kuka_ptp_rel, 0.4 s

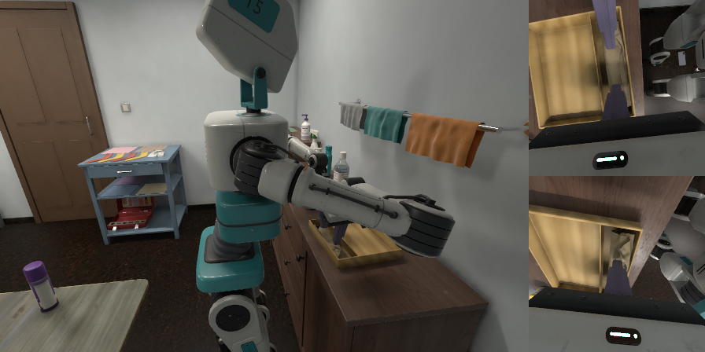R joints 75 32 -98 117 -110 62 -5, 354 -8 53, 3 34 -94, -100 -4 -4, 0. L joints 69 51 -93 124 -106 62 -15, 348 103 52, 1 -34 -94, -100 -5 0, 0. Torso joints 396. Base. Camera -10 -725 588, 14 93 -35, 99 -15 -2

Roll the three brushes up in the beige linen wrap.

R: PTP_REL {A1 -1.38, A2 -0.71, A3 -1.09, A4 -0.12, A5 -3.98, A6 -0.69, A7 1.79}
L: PTP_REL {A1 -1.95, A2 0.41, A3 -0.96, A4 -0.04, A5 -3.90, A6 -1.87, A7 0.86}
